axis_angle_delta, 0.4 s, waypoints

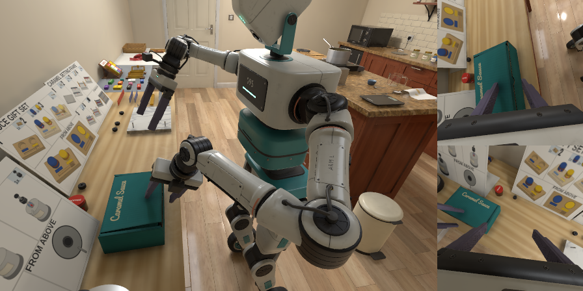R 474 -130 1080, 49 12 -87, 24 -97 0, 128. L 464 117 936, 35 -41 -84, -91 9 -42, 64. Base. Camera 470 652 1450, -28 -80 -54, -95 30 4

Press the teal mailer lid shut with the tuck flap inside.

right position: 0.0 0.0 0.0
left position: -0.2 0.0 -1.3; rotation: 0.29 0.96 0.01 0.3; gripper: 6.4
base: 0.0 0.0 0.0
